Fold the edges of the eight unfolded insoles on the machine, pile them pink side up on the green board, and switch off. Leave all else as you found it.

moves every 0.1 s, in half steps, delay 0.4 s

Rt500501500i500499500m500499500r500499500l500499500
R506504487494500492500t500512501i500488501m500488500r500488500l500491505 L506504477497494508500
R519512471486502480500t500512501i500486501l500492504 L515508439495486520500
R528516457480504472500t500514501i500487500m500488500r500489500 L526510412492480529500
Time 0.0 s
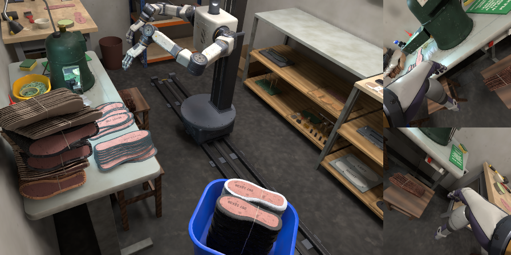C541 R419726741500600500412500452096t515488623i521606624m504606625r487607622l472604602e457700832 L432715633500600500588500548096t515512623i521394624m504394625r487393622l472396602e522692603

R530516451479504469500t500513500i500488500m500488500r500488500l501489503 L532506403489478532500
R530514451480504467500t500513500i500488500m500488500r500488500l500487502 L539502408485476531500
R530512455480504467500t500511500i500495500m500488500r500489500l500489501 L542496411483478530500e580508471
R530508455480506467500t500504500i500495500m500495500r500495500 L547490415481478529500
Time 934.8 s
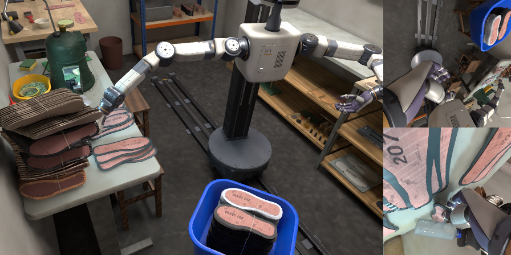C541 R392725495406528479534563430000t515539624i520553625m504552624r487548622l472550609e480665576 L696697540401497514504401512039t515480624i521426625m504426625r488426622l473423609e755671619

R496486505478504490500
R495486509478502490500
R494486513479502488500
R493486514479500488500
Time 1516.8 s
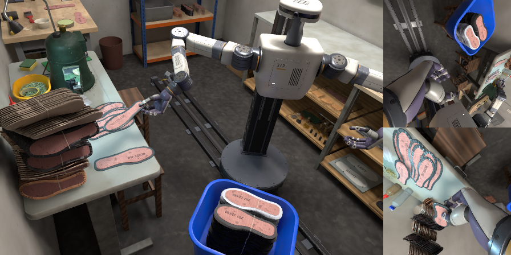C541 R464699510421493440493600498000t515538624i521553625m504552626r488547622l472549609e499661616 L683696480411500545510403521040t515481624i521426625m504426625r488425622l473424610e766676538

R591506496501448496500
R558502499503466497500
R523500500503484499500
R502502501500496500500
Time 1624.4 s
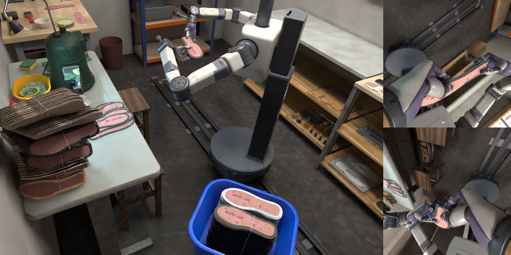C541 R507696691497499400487599499006t516533625i522554626m504553625r487550621l472552609e592678761 L511699662577490563506403478000t516463624i522448626m504450625r487453622l473451609e503696549

hold
hold
hold
hold
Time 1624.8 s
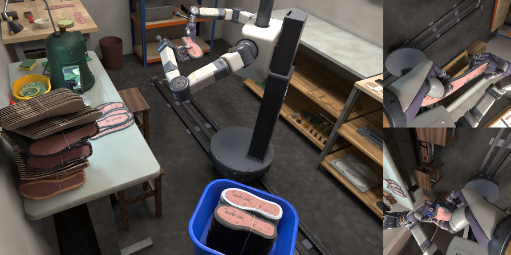C541 R507696691498499400487599499047t515515625i521578625m504576625r488575622l471577610e592678761 L511699662577490563505403478000t516463624i522448626m504450625r487453622l473451609e503696549

R500500506
R502500526
R501502545
R502502556
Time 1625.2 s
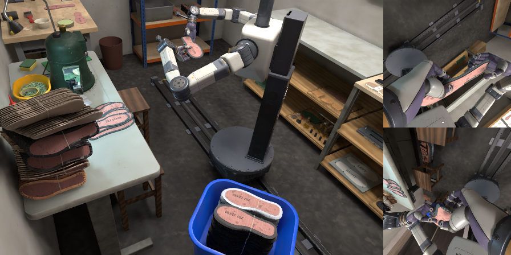C541 R507696691498499400487599499047t515515625i521578625m504578625r488579621l473580610e592678761 L511699662577490563505403478000t516463624i522448626m504450625r487453622l473451609e503696549

R501500558 L495500496500494500500
R502500560 L475500481500476500500
R502500554 L456500463497456501500
R502500530 L443498451497444501500
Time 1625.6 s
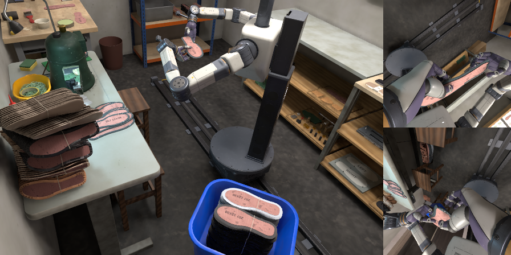C541 R507697696497499400487599499047t515515625i521578625m504578625r488579621l473580610e593678762 L511699662577490563505403478000t516463624i522448626m504450625r487453622l473451609e503696549

L438498447498442499500
R500500500 L434498441498442499500
L427498436498442499500
L427498430498442499500
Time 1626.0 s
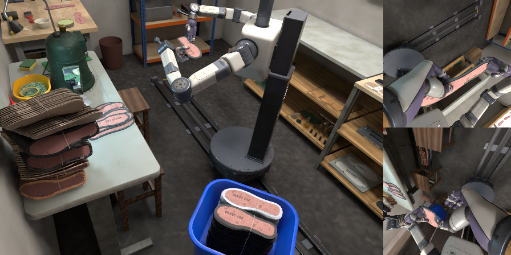C541 R507697707497499400487599499047t515515625i521578625m504578625r488579621l473580610e595678762 L506699659567491574509402480000t516463624i522448626m504450625r487453622l473451609e506695541

L425500423498442499500
L423498416498442499500
L423500412498442499500
L423498405498442499500
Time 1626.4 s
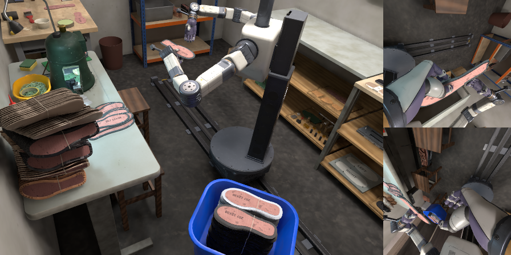C541 R507697709497499400487599499047t515515625i521578625m504578625r488579621l473580610e596678762 L492698648532492594516402486000t516463624i522448626m504450625r487453622l473451609e515686525

L424500402499442497500
L426498396499442497500
L432500396499444497500
L438498392498444499500
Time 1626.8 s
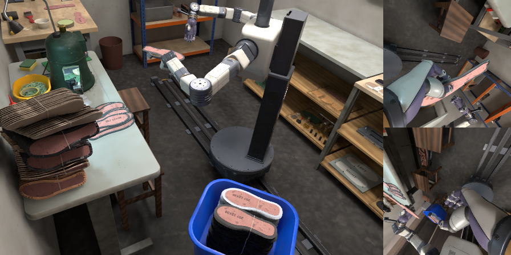C541 R507697709497499400487599499047t515515625i521578625m504578625r488579621l473580610e596678762 L475698632493493600519402495000t516463624i522448626m504450625r487453622l473451609e526675513

L441498389500444500500e538466482
L445498385501444498500
L449498385501444498500
L455500380499442497500
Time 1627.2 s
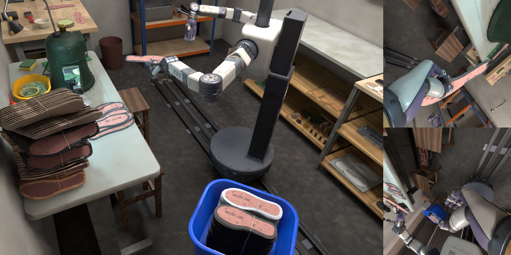C541 R507697709497499400487599499047t515515625i521578625m504578625r488579621l473580610e596678762 L459698612455495589518402503000t516463624i522448626m504450625r487453622l473451609e535664507

L461498381501442498500
L469498381501444498500t501483494i498511496r501502499
L474498379501442498500
L481498379501442498500
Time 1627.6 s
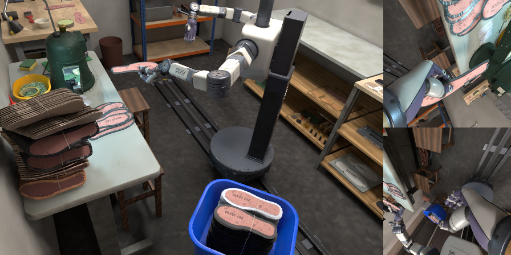C541 R507697709497499400487599499047t515515625i521578625m504578625r488579621l473580610e596678762 L446698588425496566515402510000t516463624i522448626m504450625r487453622l473451609e542658504

L486498383501442498500
L489500390501444498500
L482498399503448499500
L455500417503464499500
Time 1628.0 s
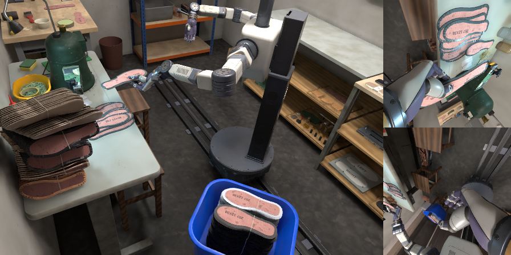C541 R507697709497499400487599499047t515515625i521578625m504578625r488579621l473580610e596678762 L438698559404497528508401515000t516463624i521448626m504450625r488453621l473451609e547655502

L421500434501478498500
L395502449
L379500458500496500500
L371500462
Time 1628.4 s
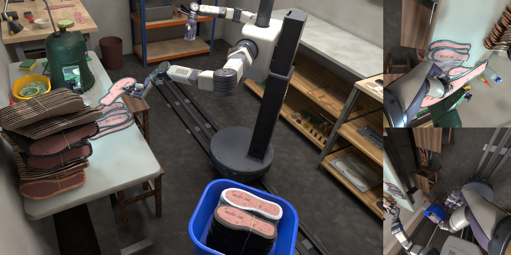C541 R507697709497499400487599499047t515515625i521578625m504578625r488579621l473580610e595678762 L435697536400498492501401516000t516463624i521448626m504450625r488453621l473451609e546656502

L383500466i499512495r500501500
L427502479
L472500495
hold
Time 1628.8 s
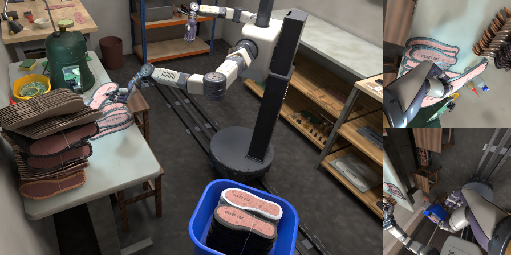C541 R507697709497499400487599499047t515515625i521578625m504578625r488579621l473580610e596678762 L414697525401498485499401516000t516463624i521448626m504450625r488453621l473451609e532668509

hold
hold
hold
hold
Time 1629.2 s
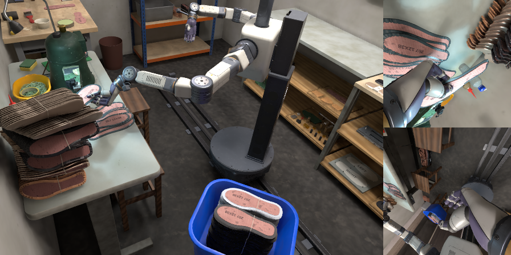C541 R507697709498499400487599499047t515515625i521578625m504578625r488579621l473580610e595678762 L401698522401498485499401516000t515463624i520448626m504450625r487453622l473451609e525672513

hold
hold
hold
hold
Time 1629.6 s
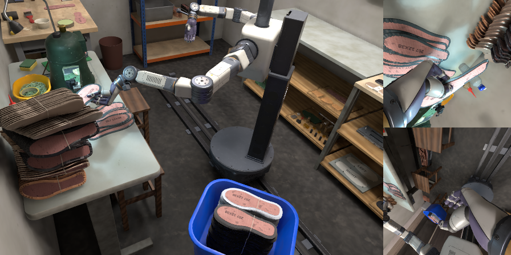C541 R507697709498499400487599499047t515515625i521578625m504578625r488579621l473580610e595678762 L401698522401498485499401516000t515463624i520448626m504450625r487453622l473451609e525672513

hold
hold
hold
hold
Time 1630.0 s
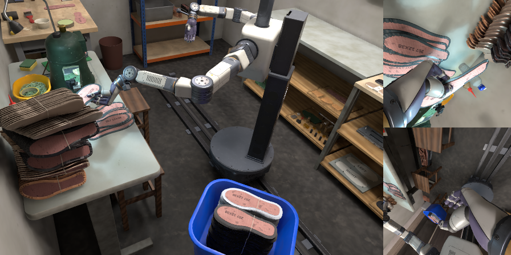C541 R507697709498499400487599499047t515515625i521578625m504578625r488579621l473580610e595678762 L401698522401498485499401516000t515463624i520448626m504450625r487453622l473451609e525672513

hold
hold
Lt500483494m500504498
hold
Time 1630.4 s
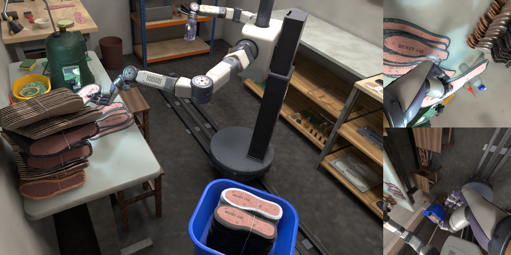C541 R507697709498499400487599499047t515515625i521578625m504578625r488579621l473580610e596678762 L401698522401498485499401516000t515463624i520448626m504450625r487453622l473451609e525672513

hold
hold
hold
hold
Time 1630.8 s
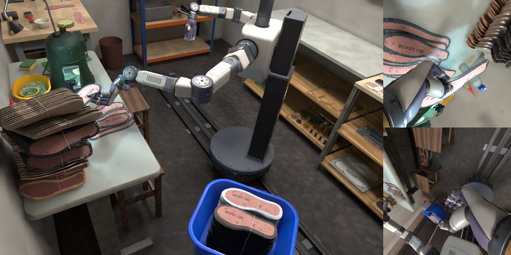C541 R507697709498499400487599499047t515515625i521578625m504578625r488579621l473580610e596678762 L401698522401498485499401516000t515463624i520448626m504450625r487453622l473451609e525672513

hold
hold
hold
hold
